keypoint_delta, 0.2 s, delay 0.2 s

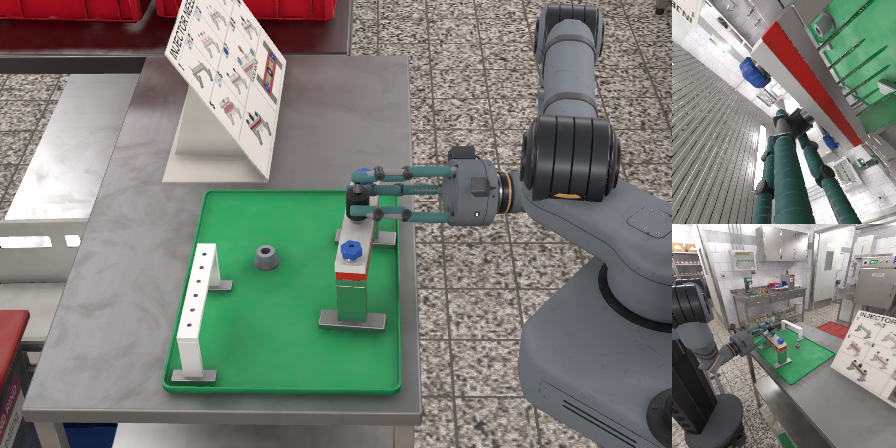R 8 907 1179, -99 -12 -12, -12 99 -1, 40. Camera 1090, -2 63 77, 100 3 0

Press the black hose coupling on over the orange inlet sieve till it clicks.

R499518500499512501502491501
